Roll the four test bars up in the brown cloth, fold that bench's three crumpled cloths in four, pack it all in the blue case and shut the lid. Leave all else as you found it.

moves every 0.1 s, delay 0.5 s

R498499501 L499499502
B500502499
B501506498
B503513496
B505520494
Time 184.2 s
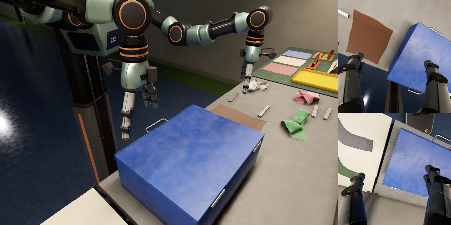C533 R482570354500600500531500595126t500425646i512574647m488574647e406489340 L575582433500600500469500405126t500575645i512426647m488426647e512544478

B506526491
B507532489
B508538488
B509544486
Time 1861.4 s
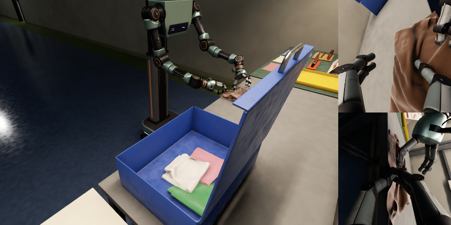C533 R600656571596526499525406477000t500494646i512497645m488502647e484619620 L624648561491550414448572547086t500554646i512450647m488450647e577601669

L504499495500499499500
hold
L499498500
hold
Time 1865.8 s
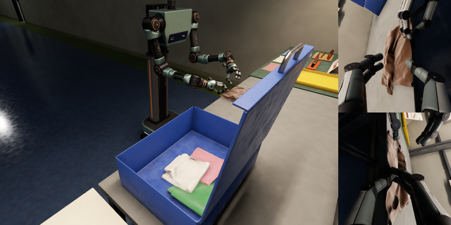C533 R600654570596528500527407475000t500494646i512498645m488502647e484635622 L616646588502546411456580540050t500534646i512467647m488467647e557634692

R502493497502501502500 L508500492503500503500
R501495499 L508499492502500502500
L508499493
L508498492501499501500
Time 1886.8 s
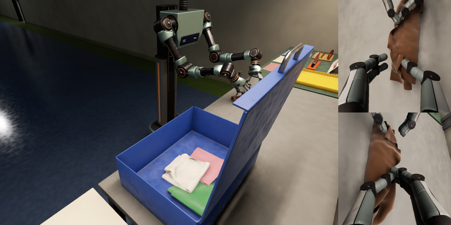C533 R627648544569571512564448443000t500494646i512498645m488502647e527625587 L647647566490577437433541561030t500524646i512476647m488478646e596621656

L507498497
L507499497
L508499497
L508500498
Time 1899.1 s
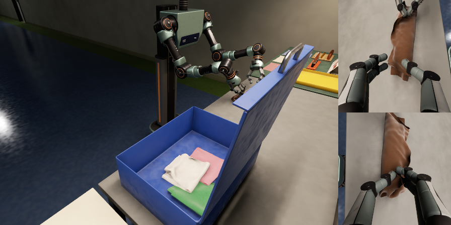C533 R615648542554582516570466437000t500496646i512509647m488509647e526624583 L647640570484578439430534563030t500524646i512476647m488478646e601619657

Rt500521488i500486492m500484491
Rt500520489m500484492
Ri500491496
hold
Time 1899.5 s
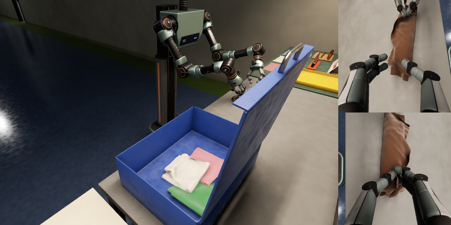C533 R615648542552584516570469436000t500494647i512505648m488507649e527623582 L647640570484578439430534563030t500524646i512476647m488478646e601619657

hold
hold
R499499500
R500499497
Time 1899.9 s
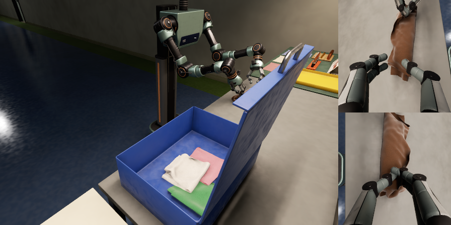C533 R615648542552584516570469436000t500497646i512500645m488507648e527623582 L647640570484578439430534563030t500524646i512476647m488478646e601619657

R501498495
R502498494
R502499494
R502498494
R501499494
R501499494
R501500494
R502500494
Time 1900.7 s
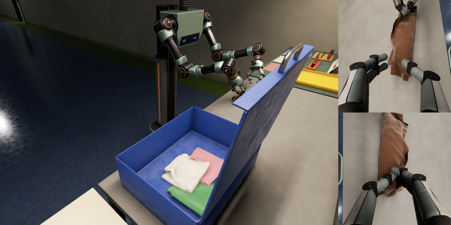C533 R616648539552584516570469436000t500497646i512500645m488507648e528622579 L647640570484578439430534563030t500524646i512476647m488478646e601619657

R502501494
R501501494
R501501494
R501501494
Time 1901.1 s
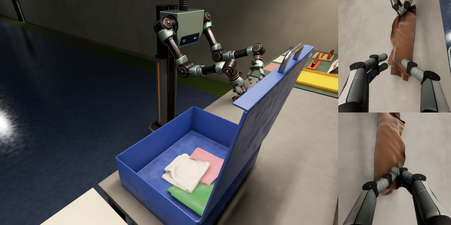C533 R617647537552584516570469436000t500497646i512500645m488507648e528620577 L647640570484578439430534563030t500524646i512476647m488478646e601619657

R501501495
hold
R500499499
hold
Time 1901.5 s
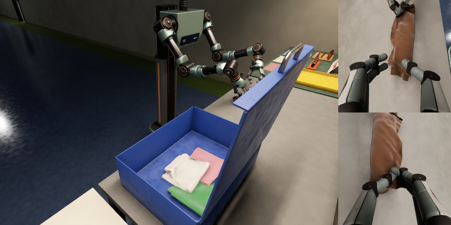C533 R618648534552584516570469436000t500497646i512500645m488507648e529619574 L647640570484578439430534563030t500524646i512476647m488478646e601619657

hold
R499499501
Rt500518490
R500499500t500511493i500498498m500489494
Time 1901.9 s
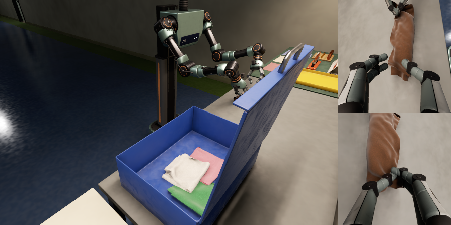C533 R619649532552584516570469436000t500497646i512500645m488507648e529618573 L647640570484578439430534563030t500524646i512476647m488478646e601619657

R501498499t500494498i500511501m500503498
R502498499t500482499i500521502m500515499
R501498498t500480500i500519502m500518499
R501498498t500481501i500518502m500516500
R501498498m500508500
R502498499t500496500
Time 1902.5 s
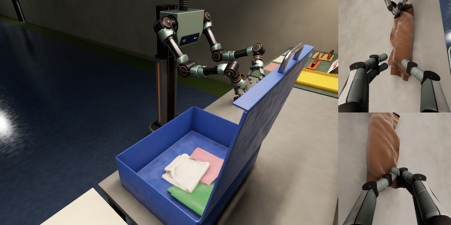C533 R619649531552584516570469436000t500496645i512501644m488508647e529617573 L647640570484578439430534563030t500524646i512476647m488478646e601619657

R502498498t500499500
R502498498
R501498498
R501498499
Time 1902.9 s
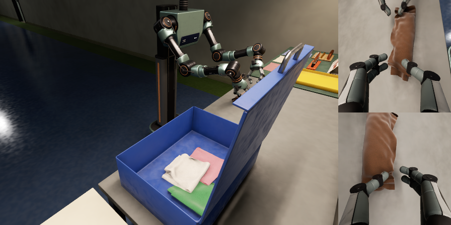C533 R620649530552584516570469436032t500475645i512522647m488525646e530616572 L647640570484578439430534563030t500524646i512476647m488478646e601619657

R501498498
R502498498
R502498498
R502497499
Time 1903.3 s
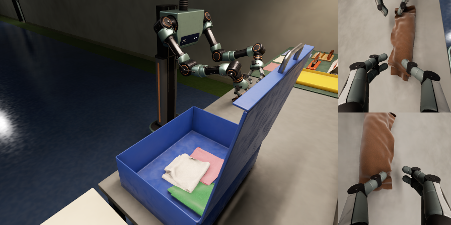C533 R621648529552584516570469436034t500474645i512525647m488525646e531615571 L647640570484578439430534563030t500524646i512476647m488478646e601619657

R501498499
R501498498
R501498498
R501499497
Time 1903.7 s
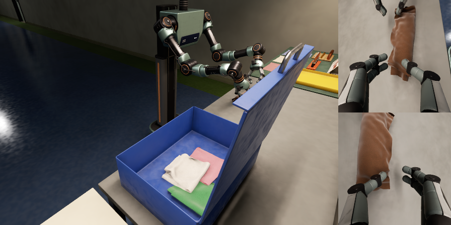C533 R622648528552584516570469436034t500474645i512525647m488525646e532614570 L647640570484578439430534563030t500524646i512476647m488478646e601619657

R501500497
R501499496
R501497496
R500494498
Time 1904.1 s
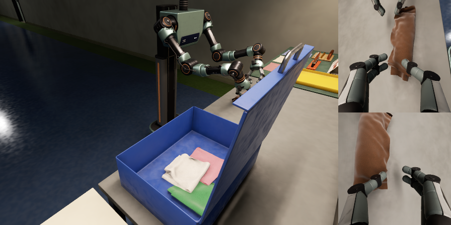C533 R623647527552584516570469436034t500474645i512525647m488525646e533613569 L647640570484578439430534563030t500524646i512476647m488478646e601619657

R499489500
R498486502500500500500
R497485504501500501500
R494487508502500502500
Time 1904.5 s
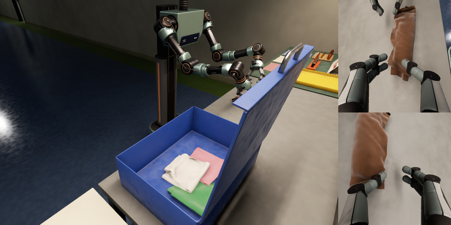C533 R624648525552584516570469436034t500474645i512525647m488525646e533611568 L647640570484578439430534563030t500524646i512476647m488478646e601619657

R491490512502500504500
R488494516502500505500
R486495519503500505500
R485496519504500506500
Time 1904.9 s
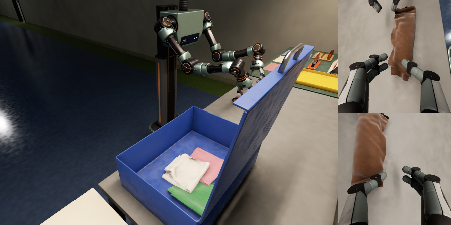C533 R623643526551584516570469436034t500474645i512525647m488525646e534611567 L647640570484578439430534563030t500524646i512476647m488478646e601619657

R486496518504500506500
R491497513502500504500
hold
R498499502
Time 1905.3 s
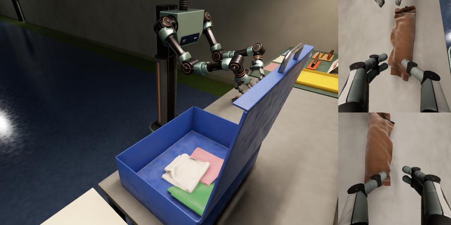C533 R619640532546587519572476435034t500474645i512525647m488525646e533613570 L647640570484578439430534563030t500524646i512476647m488478646e601619657

hold
R499499500
Rt500497500i500503500m500503500 Lt500502500i500498500m500497501
R499499500500500501500t500489500i500511500m500511500 L499499501502500500500t500511500i500490500m500489501
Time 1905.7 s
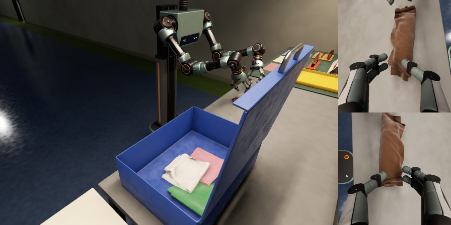C533 R615639537541588522573482434034t500474645i512525647m488525646e533614573 L647640570484578439430534563030t500524646i512476647m488478646e601619657

R499500501500500502500t500481500i500519500m500519500 L499500501505500500500t500519500i500482500m500481500
R499501501500500503500t500475500i500525500m500525500 L500500500506499500500t500525500i500475500m500475500
R498501501t500476500i500524500m500524500 L500501501506499499500t500526499i500473499m500473499
R498501500499501502500t500484500i500517499 L500501501506499499500t500518499i500481499
R498501501499501503500 L499500501506499500500
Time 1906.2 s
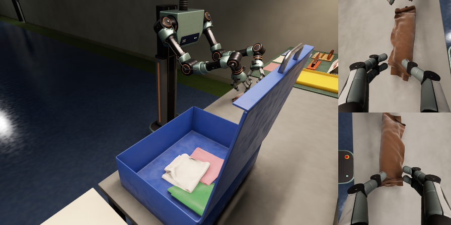C533 R615639537541589522573483434040t500470645i512528647m488528646e533614572 L647640570484578440430534563035t500527646i512474647m488475647e601619657

R499500501500500503500 L499500501506499500500t500504500m500496500
R499500501500500502500 L500500501505499500500
R498501500499500502500 L500500501505499500500
R498501501499500503500 L500500501506500500500
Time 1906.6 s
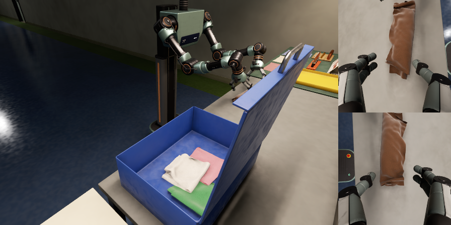C533 R614640537538590521573485434094t500443646i512555647m488555647e534614573 L648641570485583447429529565092t500555645i512446647m488446647e601617653

R499501501500500503500 L500501501506500499500
R499501501500500502500 L500501501506499500500
R498501500499500502500 L500500501506499500500
R498500501499501503500 L499500500506499500500
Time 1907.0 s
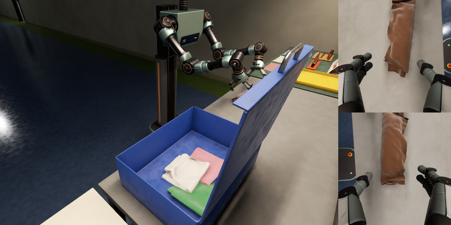C533 R614641536534592521574487434100t500441646i512558646m488557647e535613573 L648641570485587453428523566100t500559645i512442647m488442647e602615650

R499500501500501503500 L499501501506499499500
R499500501500500502500 L500501501506499499500
R498501500499500502500 L500500501505499500500
R498501500499500503500 L500500501505499500500
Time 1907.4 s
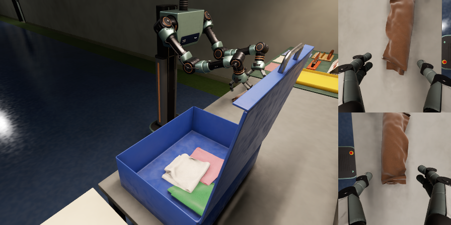C533 R614642536531593520574490434100t500441646i512558646m488557647e536612573 L648642571485591461428517567100t500559645i512442647m488442647e603612647

R499501501500500503500 L500500501506499500500
R499501501500500502500 L499501501506499500500
R498502501500500502500 L500502501505499500500
R498503501499500502500 L499504501504500500500
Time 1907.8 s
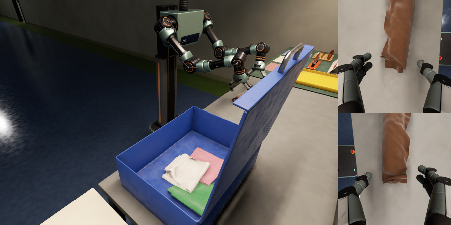C533 R613643536528594519574492433100t500441646i512558646m488557647e538611573 L648643571486594469427512567100t500559645i512442647m488442647e603609645

R499506501 L499507501503500499500
R499510501 L499510501
R499513501 L499512501
R499513501 L500513501
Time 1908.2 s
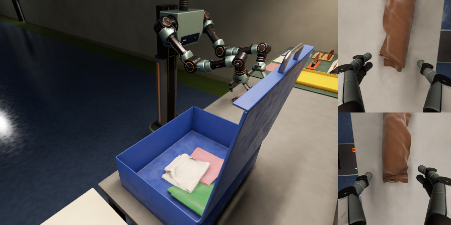C533 R613644536524595519574495433100t500441646i512558646m488557647e539610573 L649644571486596476426506567100t500559645i512442647m488442647e604606642

R499513501 L500513501
R499513500 L499513501
R499513501 L499513501
R499512501 L499512501
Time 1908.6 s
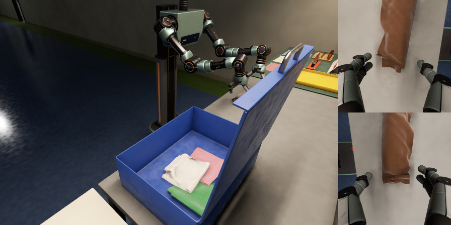C533 R613648536523596519574495433100t500441646i512558646m488557647e538611574 L648648571487597479426505567100t500559645i512442647m488442647e603606642

R499508501 L499508501
hold
hold
R499499501
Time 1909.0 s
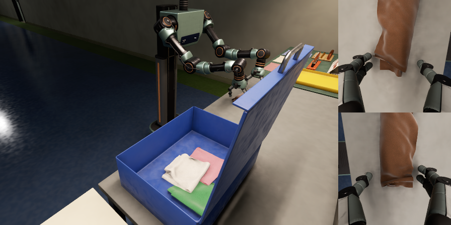C533 R613654536523596519574495433100t500441646i512558646m488557647e537612574 L649654571487597479426505567100t500559645i512442647m488442647e603607642

hold
hold
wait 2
Rt500506500i500494500m500495500 L500499500t500492500i500505500m500504500
R499499501501500501500 L500499499501500501500
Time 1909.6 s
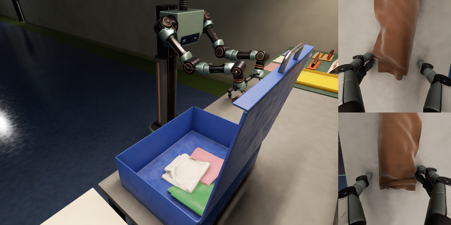C533 R613656536523596519574495433100t500441646i512558646m488557647e537612574 L649656571487597479426505567100t500559645i512442647m488442647e603607643

Ri500494500m500495500 Li500505500m500504500
R500498500500500500500i500494500m500495500 L499499500500500500500t500498500i500505500m500505500
Ri500494500m500495500 Li500505500m500505500
Rt500501500i500494500m500495500 Li500505500m500505500
Rt500503500i500494500m500495500 Lt500498500i500505500m500505500
R499499501499500499500t500504500i500494500m500495500 Lt500497500i500505500m500505500
Rt500504500i500495500m500495500 Lt500496500i500505500m500505500
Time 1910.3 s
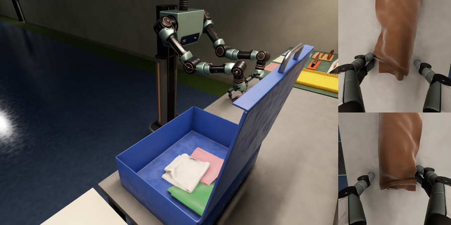C533 R613656536522596519574496433088t500446646i512551646m488552647e537612574 L649656570486597480426504567088t500552645i512448646m488447647e604606642

Rt500504500i500495500m500495500 L499499501499500499500t500496500i500505500m500505500
Rt500504500i500495500m500495500 Li500505500m500505500
Rt500504500i500495500m500495500 Lt500497500i500505500m500505500
Rt500504500i500495500m500495500 Lt500497500i500505500m500505500
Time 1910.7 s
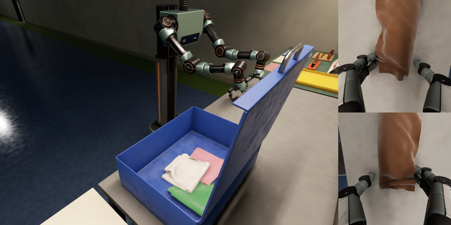C533 R613656536523596519574495433080t500449646i512544646m488546647e537612574 L649656570487597479426504567081t500551645i512454646m488453647e603606642

Rt500504500i500495500m500495500 Lt500496500i500505500m500505500
Rt500504500i500495500m500495500 Lt500495500i500505500m500505500
Rt500505500i500495500m500495500 Lt500495500i500505500m500505500
R499499501499500499500t500505500i500495500m500495500 Lt500495500i500505500m500505500
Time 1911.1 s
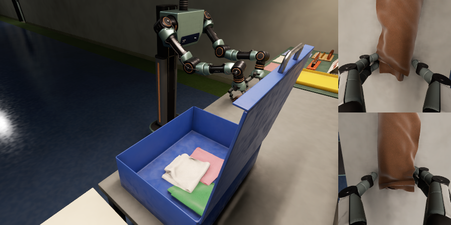C533 R613656536523596518574495433069t500453646i512539646m488541646e537612574 L649656571488597479426505567071t500547645i512459646m488458647e603607642

Rt500505500i500495500m500495500 L499498501499500499500t500495500i500505500m500505500
Rt500505500i500495500m500495500 Lt500495500i500505500m500505500
R499499501499500499500t500505500i500495500m500495500 L499499501499500499500t500495500i500505500m500505500
Rt500505500i500495500m500495500 Lt500495500i500505500m500505500
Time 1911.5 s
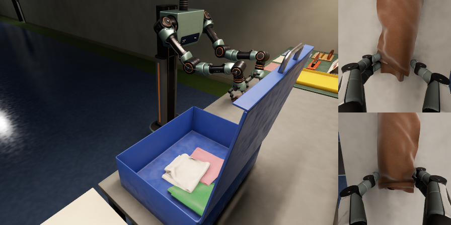C533 R613656536523596518574495433059t500458646i512533646m488535647e537612574 L649656570487597479426505567061t500542645i512465646m488464647e603607642

R499499501499500499500t500505500i500495500m500495500 L499499501499500499500t500495500i500505500m500505500
Rt500505500i500495500m500495500 L499499501t500495500i500505500m500505500
R499499501499500499500t500505500i500495500m500495500 L499499501499500499500t500495500i500505500m500505500
Rt500506500i500495500m500495500 L499499501499500499500t500495500i500505500m500505500
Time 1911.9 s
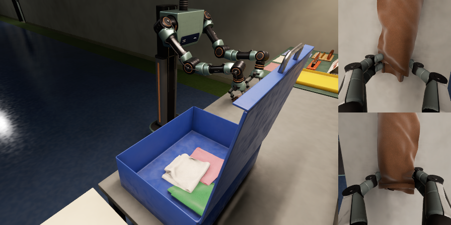C533 R613656536524595517574493433048t500464646i512528646m488530647e536613575 L649656570489597478426507567050t500536645i512470647m488469647e602608643

R499499501499500499500t500506500i500495500m500495500 L499499501499500499500t500495500i500505500m500505500
R500500501499500499500t500506500i500495500m500495500 L499499501t500495500i500505500m500505500
R500500501499500499500t500506500i500494500m500495500 L499499501499500499500t500495500i500505500m500505500
R499499501499500499500t500506500i500494500m500495500 Lt500495500i500505500m500505500
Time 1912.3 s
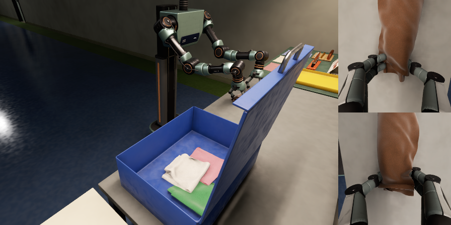C533 R613656536525595516574492433038t500469646i512524647m488525647e536614576 L649656570490597477426508567038t500531645i512476647m488475647e602609643

Rt500506500i500494500m500495500 L499499501499500499500t500495500i500505500m500505500
R499499501499500499500t500506500i500494500m500495500 Lt500495500i500505500m500505500
Rt500506500i500493500m500495500 L499499501499500499500t500495500i500505500m500506500
Rt500506500i500493499m500495500 Lt500495500i500505500m500506500
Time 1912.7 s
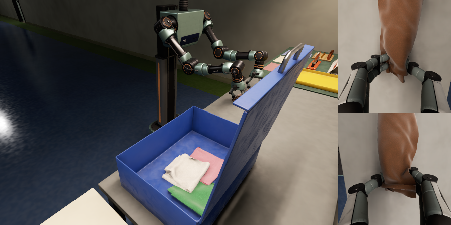C533 R613656536526595515574490433027t500475646i512519647m488519647e535614576 L649656571491597476426510567027t500525645i512481647m488480647e601610644

R499499501500500499500t500506500i500492499m500494500 Lt500495500i500505500m500506500
Rt500506500i500492499m500494500 Lt500495500i500505500m500506500
Rt500506499i500493499m500494499 Lt500495500i500506500m500506500
Rt500507499i500493499m500494499 Lt500495500i500506500m500506500
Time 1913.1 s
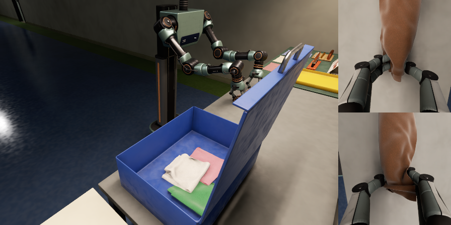C533 R613656536528595514574489433014t500482646i512514648m488514647e535615577 L649656571492596474426511567016t500519645i512486647m488486647e600611644

Rt500507499i500492499m500493499 Lt500495500i500506499m500506499
Rt500502499 Lt500495500i500507499m500506499
Ri500497498m500495499 Lt500494500i500507499
Rt500516493i500487494m500489495 Lt500493499
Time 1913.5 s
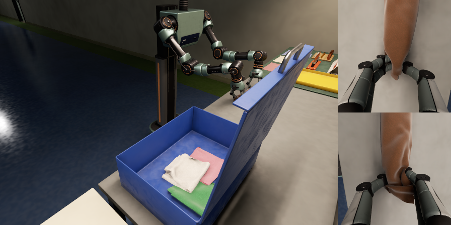C533 R613656536528595514574488433004t500487646i512508648m488509647e535616577 L649656571492596474426512567004t500513645i512491647m488492647e600611644

Rt500528486i500479489m500481490 Lt500486494i500512494m500511495
Rt500535479i500472484m500474485 Lt500475485i500522488m500521489
Lt500467478i500529483m500528484
hold
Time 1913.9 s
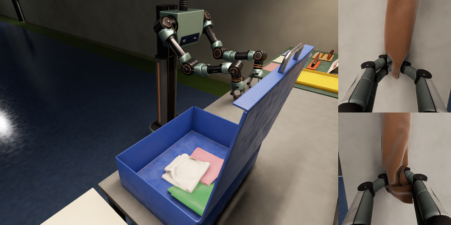C533 R613656536528595514574488433002t500487647i512506649m488507648e535616577 L649656570492596474426512567000t500511647i512494648m488496648e600611644

R499499501 L499499501
R500497501 L499497501
R500495501 L499495501
R500493502 L499493501
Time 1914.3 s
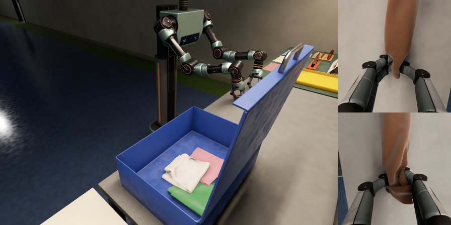C533 R613656536528595514574488433000t500490646i512505647m488507648e535616577 L649656571492596474426512567000t500509646i512495648m488497647e600611644

R500492502 L498493500
R500493501 L498493500
R500492501 L499492500
R500493501 L499492501
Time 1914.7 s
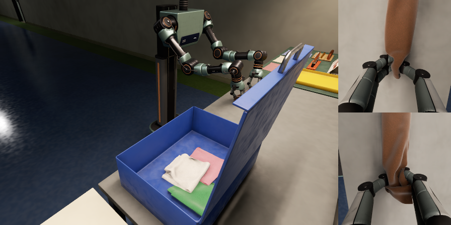C533 R613655537528595514574488433000t500490646i512504647m488506648e535615577 L649655570492596474426512567000t500509646i512496648m488497647e600611644

R500492501 L499492501
R499492501 L499493501
R499493501 L499492501
R499492501 L499492501
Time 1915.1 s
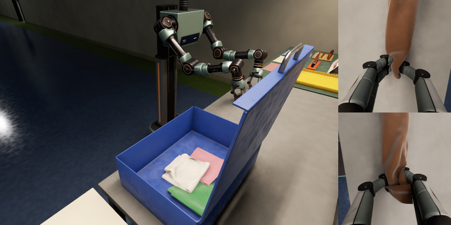C533 R613653537528595514574488433000t500490646i512504647m488506648e535615577 L648653570492596474426512567000t500509646i512496648m488497647e600610644

R498491501 L500492501
R498491501 L500491502
R498493501 L499491502
R498494500
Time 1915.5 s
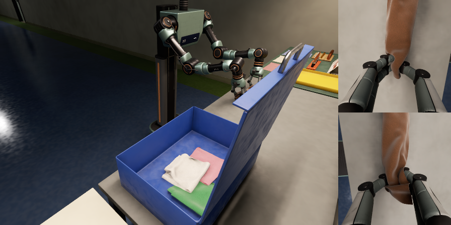C533 R613651537528595514574488433000t500490646i512504647m488506648e536615577 L648651570492596474426512567000t500509646i512496648m488497647e600610643

hold
hold
R499497501
hold
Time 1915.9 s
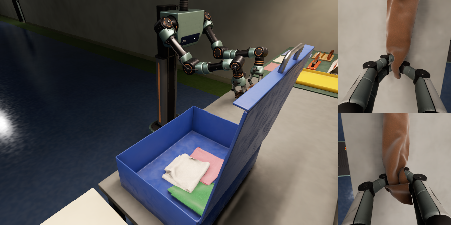C533 R613649537528595514574488433000t500490646i512504647m488506648e536614577 L648649570492596474426512567000t500509646i512496648m488497647e600610643

hold
hold
hold
hold
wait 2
